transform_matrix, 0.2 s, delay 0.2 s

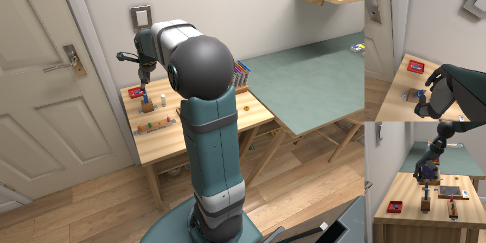R 607 -46 946, -14 30 -94, 83 -48 -28, 15, tips 17 25 106, 17 68 108, 7 43 74. Camera 6 132 1424, 56 -35 -75, -53 -85 0
matrix: 0.539 0.830 -0.145 0.607 0.824 -0.483 0.297 -0.046 0.177 -0.279 -0.944 0.946; gripper: 0.015; thumb: 0.017 0.025 0.106; index: 0.017 0.068 0.108; middle: 0.007 0.043 0.074

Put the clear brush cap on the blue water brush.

matrix: 0.363 0.928 -0.086 0.602 0.924 -0.346 0.161 -0.066 0.119 -0.138 -0.983 0.955; thumb: 0.016 0.025 0.107; index: 0.017 0.068 0.107
